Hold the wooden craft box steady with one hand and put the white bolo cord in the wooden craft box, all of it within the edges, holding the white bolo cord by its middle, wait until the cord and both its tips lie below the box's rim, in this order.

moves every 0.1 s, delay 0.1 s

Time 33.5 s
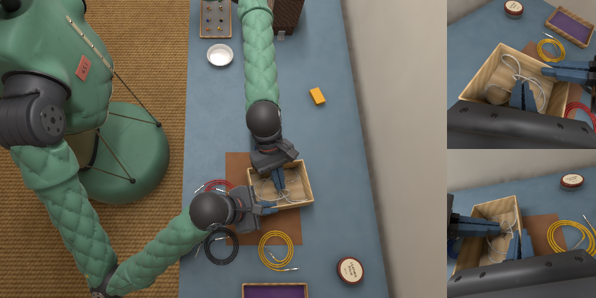C570 R540722289580559514517500401004e416776240 L545724303528574439409500459003e518697462

hold
hold
hold
hold
hold
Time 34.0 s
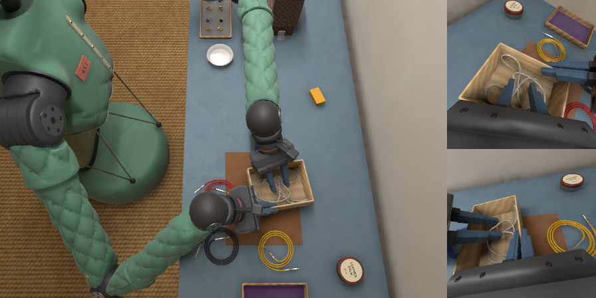C570 R540722289580559514517500401004e416776240 L545724303528574439409500459030e518697462

hold
hold
L499495501
L498488503
L496479506
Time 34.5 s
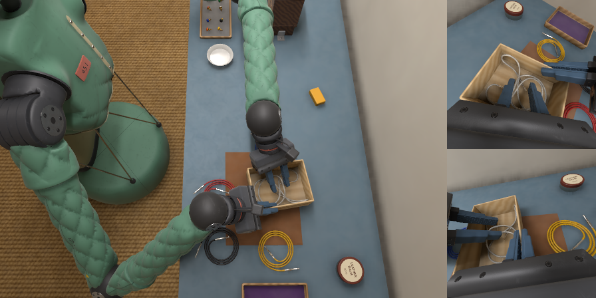C570 R540722289580559514517500401004e416776240 L545723303528574439409500459030e518696462

L495470509
L493463514498500499500
L490460522495500498500
L486461530492500497500
L484464535490500495500e495500539
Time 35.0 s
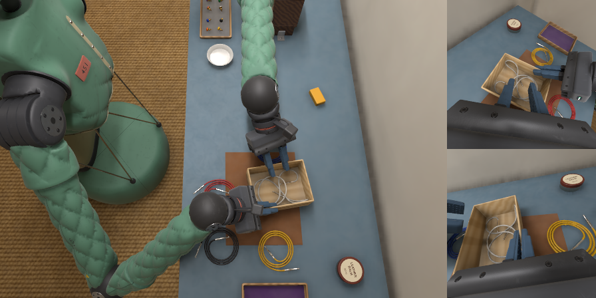C570 R540722289580559514517500401004e416776240 L541705311529570435409500459030e518690469

R499498501 L484468534490500495500
L486472529491500496500
L489477523492501497500
L492485516494501498500
L495491510497500499500
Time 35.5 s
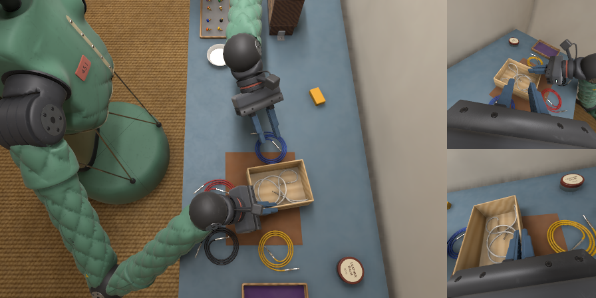C570 R540722289580559514517500401004e416776240 L534690327534556425409500459030e515691489

R499498500 L497495505
hold
hold
hold
R499498501 L499498501
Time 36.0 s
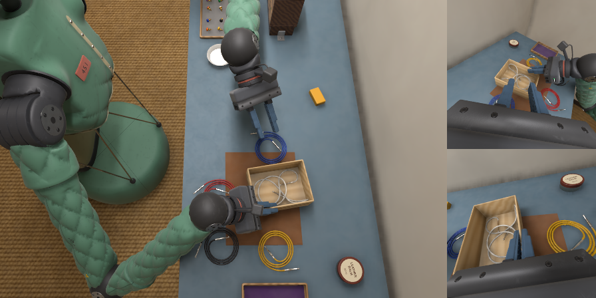C570 R540722289580559514517500401004e416776240 L533689329535555424409500459030e514692492

hold
R499498501
hold
R499498501500500500522
hold
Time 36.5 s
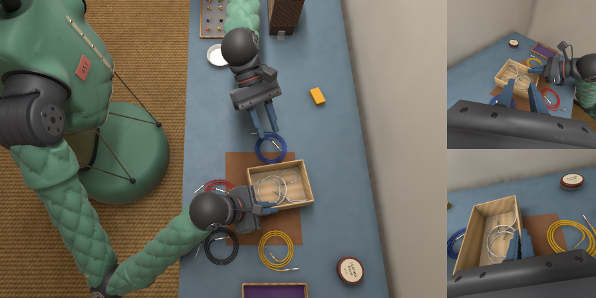C570 R540722289580559514517500401004e416776240 L533689329535555424409500459030e514691492

hold
hold
hold
hold
hold
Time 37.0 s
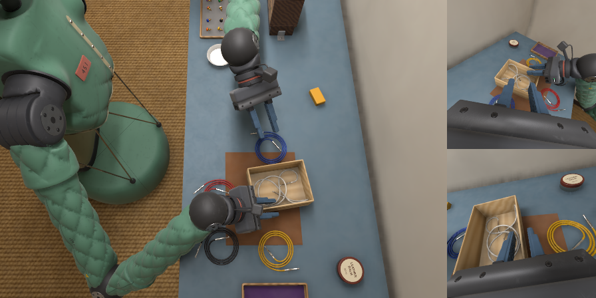C570 R540722289580559514517500401026e416776240 L533689329535555424409500459030e514691492

hold
R499497501
R497492501
R495485500
R490475499
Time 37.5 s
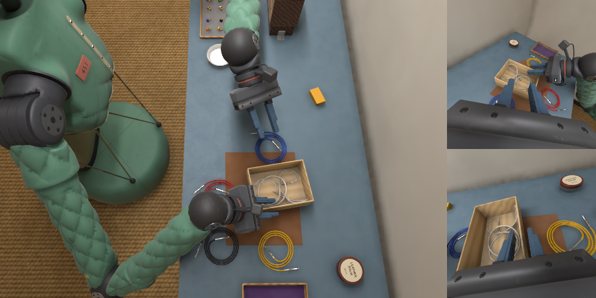C570 R539720289580559514517500401026e416776240 L533689329535555424409500459030e514691492

R485466499500500500507
R476462498e509485490
R467461495500500500507e503485489
R465467495e498487489
R468471496500500500503e498489491
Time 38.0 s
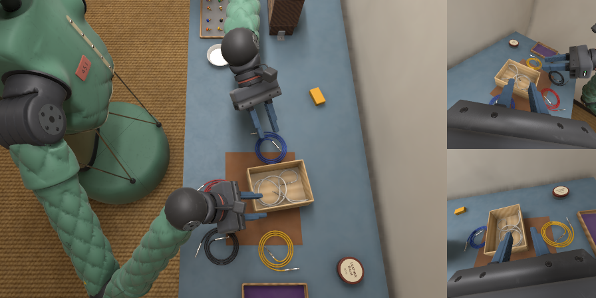C570 R527703287580559514516500401037e420768234 L533689329535555424409500459030e514691492

R475478497
R484486498
R492493500
R497496500
hold
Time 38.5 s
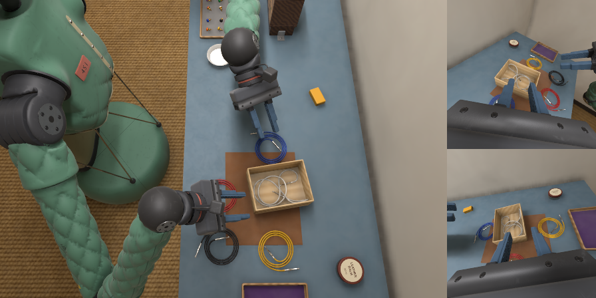C570 R518695285580559514517500401040e419764231 L533689329535555424409500459030e514691492

hold
hold
hold
hold
hold
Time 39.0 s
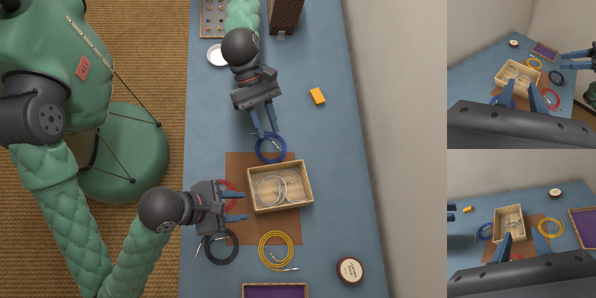C570 R518695285580559514516500401040e419763231 L533689329535555424409500459030e514691492

hold
hold
hold
hold
hold
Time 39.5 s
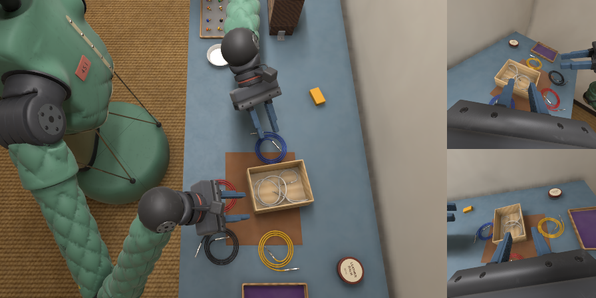C570 R518695285580559514517500401040e419763231 L533689329535555424409500459030e514691492

hold
hold
hold
hold
hold
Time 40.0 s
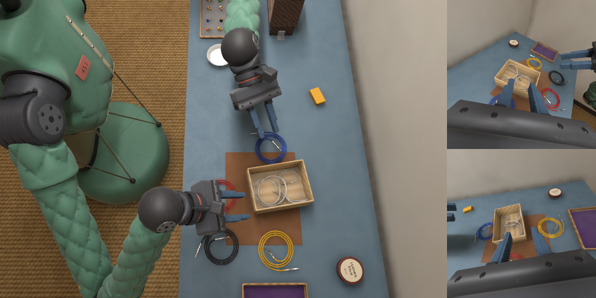C570 R518695285580559514517500401040e419763231 L533689329535555424409500459030e514691492

done
